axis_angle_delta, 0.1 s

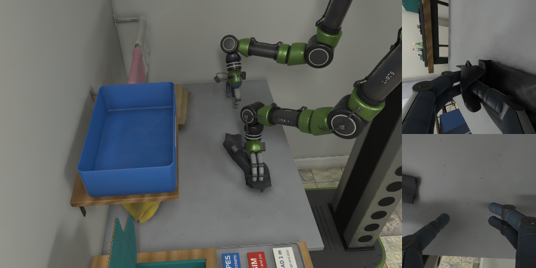R 433 -300 91, 0 0 -100, 17 -99 0, 60, tips 0 -39 145, 12 38 147, -12 37 146. L 394 102 40, 0 87 -49, 0 -49 -87, 2, tips 0 7 141, 12 -12 146, -12 -12 145. Base. Camera 599 876 1001, -1 -73 -68, -100 4 -3

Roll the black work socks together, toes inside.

right position: 0.0 0.0 0.0; gripper: 6.0; thumb: 0.0 0.0 0.0; index: 0.0 0.0 -0.1; middle: 0.0 0.0 0.0
left position: 0.0 -0.2 0.0; rotation: -0.96 0.27 0.02 0.8; gripper: 0.0; thumb: 0.0 -1.2 -0.5; index: 0.0 1.5 -0.6; middle: 0.0 1.3 -0.5
